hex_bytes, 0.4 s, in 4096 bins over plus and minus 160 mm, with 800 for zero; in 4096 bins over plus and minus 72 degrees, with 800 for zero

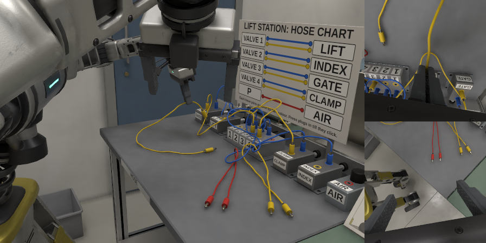R 12 114 472, 4 85 52, 99 5 -16, 100. L 19 292 1043, 25 97 8, -33 0 94, 3. Base. Camera 431, 0 33 94, 100 0 0

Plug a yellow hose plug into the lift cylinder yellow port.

80080080080080080017489F81381D800800800FFF800800800
